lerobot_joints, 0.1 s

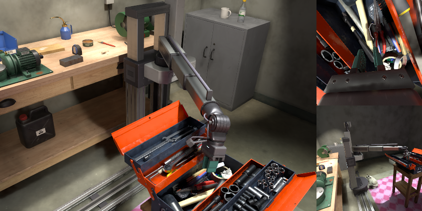R joints 34 234 234 -12 -75 83, 794 -537 152, 11 -31 -94, -89 39 -24, 23. Torso joints 555. Base. Camera 1247 -1322 950, -59 62 -51, 71 70 4
{"j1.pos": 33.6, "j2.pos": 234.2, "j3.pos": 234.2, "j4.pos": -11.6, "j5.pos": -74.6, "j6.pos": 83.5, "grip.pos": 24, "t1.pos": 554.6, "forward.pos": 0.0, "left.pos": 0.0, "turn_left.pos": 0.0}

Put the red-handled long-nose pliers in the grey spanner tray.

{"j1.pos": 33.6, "j2.pos": 234.7, "j3.pos": 234.7, "j4.pos": -11.4, "j5.pos": -74.8, "j6.pos": 83.4, "grip.pos": 24, "t1.pos": 527.0, "forward.pos": 0.0, "left.pos": -0.1, "turn_left.pos": 0.0}
